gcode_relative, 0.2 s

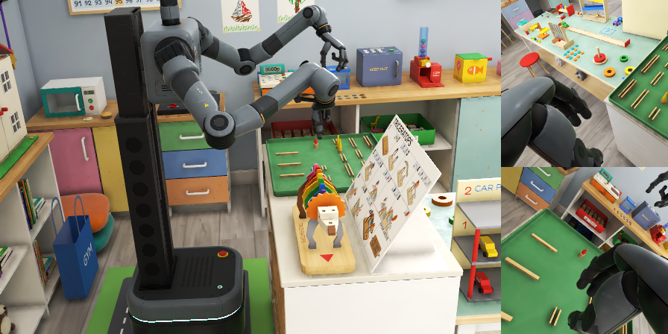R 532 -191 152, 2 0 -100, 3 100 0, 31, tips 17 23 124, 26 70 124, 6 71 125, -13 40 67. L 633 275 255, -21 -24 -95, -92 36 12, 42, tips 17 -17 124, 26 -76 125, 6 -76 124, -13 -40 66. Base. Camera 344 -1961 814, -2 92 -40, 100 0 -6

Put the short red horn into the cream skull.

T1 G91 G1 X3.4 Y44.7 Z-7.9 A0.5 B0.7 C6.8 S31.2
T2 G91 G1 X0.0 Y0.0 Z0.0 A0.0 B0.0 C0.0 S42.2
